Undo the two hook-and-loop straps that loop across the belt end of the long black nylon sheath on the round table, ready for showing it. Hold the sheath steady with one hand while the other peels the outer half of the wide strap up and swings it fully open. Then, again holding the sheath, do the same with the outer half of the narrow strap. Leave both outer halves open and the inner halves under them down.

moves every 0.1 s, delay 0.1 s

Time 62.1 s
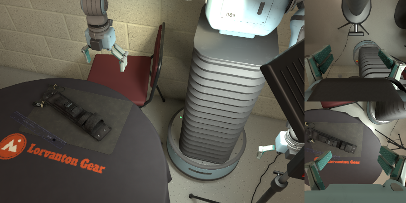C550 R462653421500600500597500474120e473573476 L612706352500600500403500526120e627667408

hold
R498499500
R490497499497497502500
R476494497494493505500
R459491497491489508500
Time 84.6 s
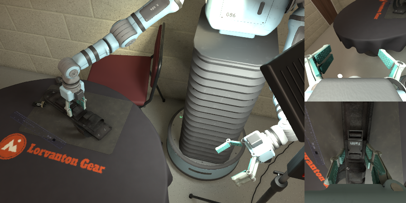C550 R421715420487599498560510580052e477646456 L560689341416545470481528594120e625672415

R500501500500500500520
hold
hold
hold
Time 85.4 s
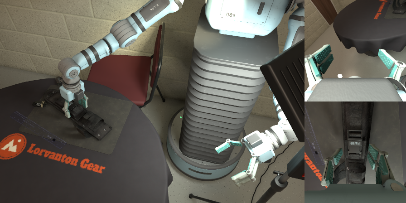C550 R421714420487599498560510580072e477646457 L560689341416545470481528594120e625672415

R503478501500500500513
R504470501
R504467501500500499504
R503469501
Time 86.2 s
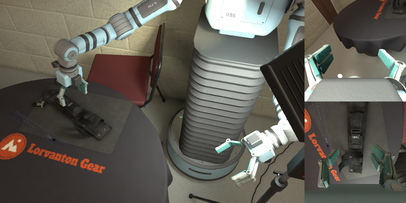C550 R423694421487599498560510580089e473644465 L560689341416545470481528594120e625672415

hold
hold
hold
hold
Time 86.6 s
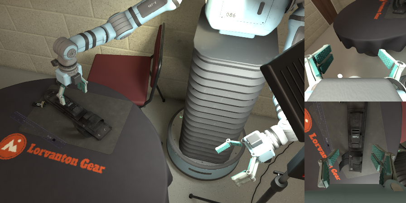C550 R423693421487599498560509580089e473644464 L560689341416545470481528594120e625672415

hold
hold
hold
hold
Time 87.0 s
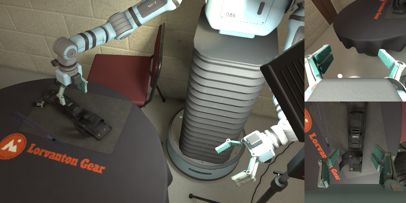C550 R423693421487599498560509580089e473644464 L560689341416545470481528594120e625672415

hold
hold
hold
hold
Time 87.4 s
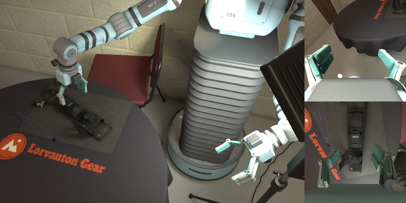C550 R423693421487599498560509580089e473644464 L560689341416545470481528594120e625672415

done
